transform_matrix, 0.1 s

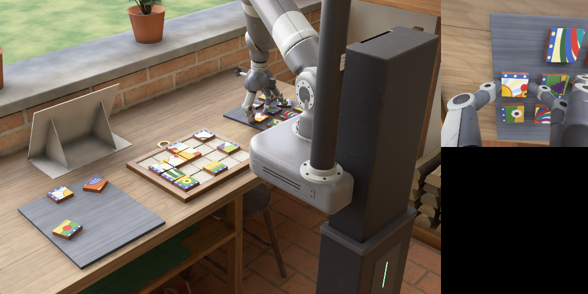R 576 -313 34, 0 0 -100, 11 -99 0, 53, tips 0 -39 176, 30 121 160, 0 37 178, -30 122 159. Base. Camera -650 971 906, 65 -58 -49, -67 -74 -2
matrix: 0.994 0.109 0.005 0.576 0.109 -0.994 0.000 -0.313 0.005 0.001 -1.000 0.034; gripper: 0.053; thumb: 0.000 -0.039 0.176; index: 0.030 0.121 0.160; middle: 0.000 0.037 0.178; ring: -0.030 0.122 0.159
base: 0.000 0.000 0.000

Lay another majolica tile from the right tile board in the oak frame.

matrix: 0.994 0.109 0.004 0.576 0.109 -0.994 0.002 -0.312 0.005 -0.002 -1.000 0.033; gripper: 0.037; thumb: 0.000 -0.034 0.175; index: 0.030 0.122 0.159; middle: 0.000 0.029 0.177
